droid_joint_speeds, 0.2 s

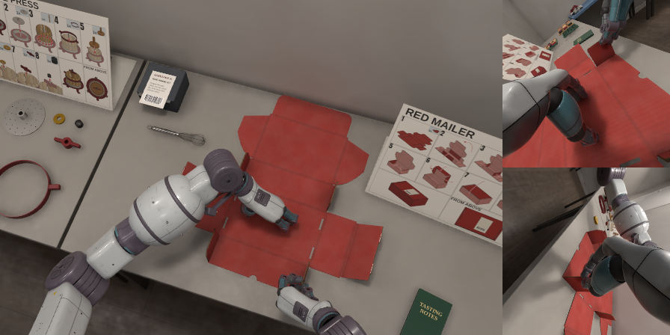R joints 42 56 -39 132 53 -50 -46, 555 -131 873, 57 1 -82, -1 100 1, 0, tips 21 51 151, 29 67 153, 6 69 153. L joints 64 23 -41 88 71 -81 -50, 706 18 822, 0 -1 -100, -1 100 -1, 87, tips 21 -3 153, 29 -110 155, 6 -110 154. Torso joints 472. Base. Camera 325 -127 2194, 35 16 -92, 35 -94 -3

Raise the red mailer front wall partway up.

[0.25, -0.08, -0.03, -0.15, 0.37, -0.25, 0.03, 1.00, 0.000, 0.000, 0.000, 0.000, 0.000, 0.000, 0.000, 0.000, 0.000, 0.00, 0.00, 0.00, -0.02, 0.00, 0.00, -0.01, 0.29, 0.000, 0.000, 0.000, 0.001, -0.010, 0.000, 0.000, 0.000, 0.000, 0.000, 0.000, 0.000, 0.00]
